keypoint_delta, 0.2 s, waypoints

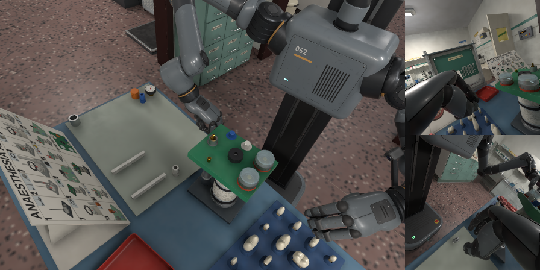R 65 640 549, 4 100 -2, 88 -4 -48, 28, tips 17 25 123, 26 69 125, 6 69 124, -13 40 67. L 260 487 202, -55 82 15, 77 44 46, 0, tips 15 -38 123, 24 -49 124, 6 -50 124, -13 -51 121. Base. Camera 723, 6 77 63, 100 -7 0

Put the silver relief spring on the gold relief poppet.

R501503502t500500500i500500500m500500500r500500500 Lt500497500i500497500m500500499r499499500
